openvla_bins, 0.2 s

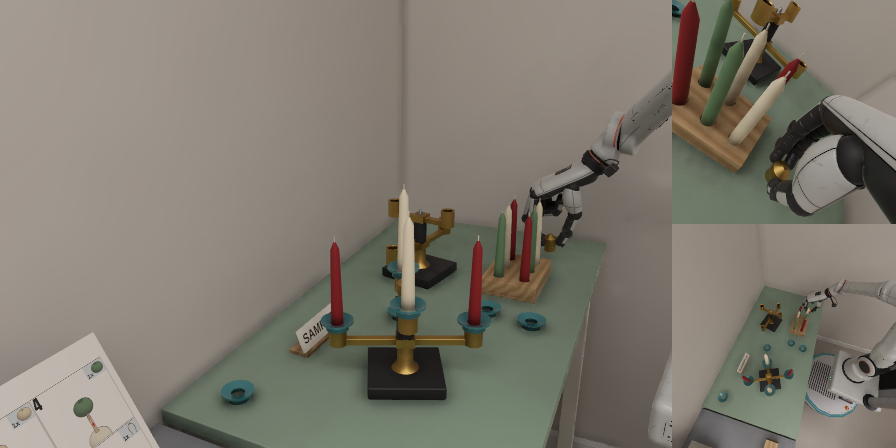R 516 33 1473, 4 94 35, -90 -12 43, 21, tips 21 44 176, 34 85 179, 9 86 178, -14 58 89, -30 56 80. Base. Camera 627, -3 -94 -34

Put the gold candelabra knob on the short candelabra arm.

98 107 130 130 118 121 11 128 131 127 128 126 127 128 127 128 128 128 126 128 128 127 128 128 128
